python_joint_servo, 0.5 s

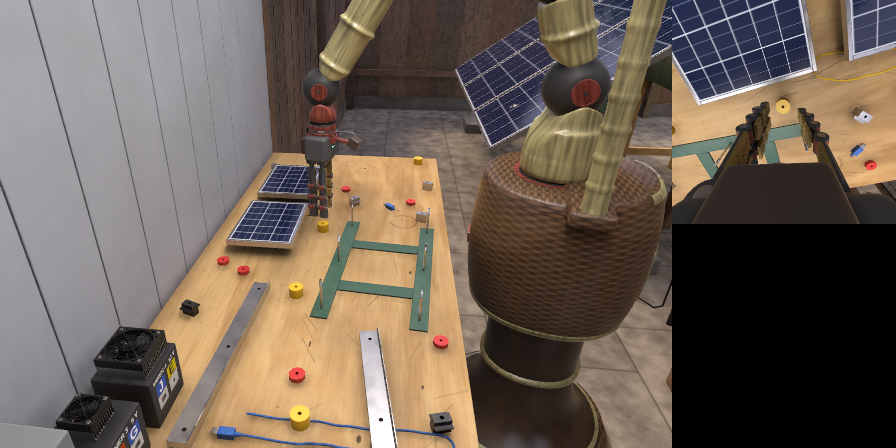R joints -16 19 31 98 0 31 15, 542 145 73, 0 0 -100, 0 -100 0, 45. Torso joints 188. Base. Camera 136 1117 584, 32 -82 -47, -93 -36 -1
arm.servo_j([-0.274, 0.340, 0.540, 1.709, 0.005, 0.545, 0.270])
arm.gripper.move(0.045)
torso.move(0.188)
base.move(0.000, 0.000, 0.000)

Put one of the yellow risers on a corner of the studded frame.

arm.servo_j([-0.275, 0.360, 0.548, 1.697, 0.006, 0.529, 0.271])
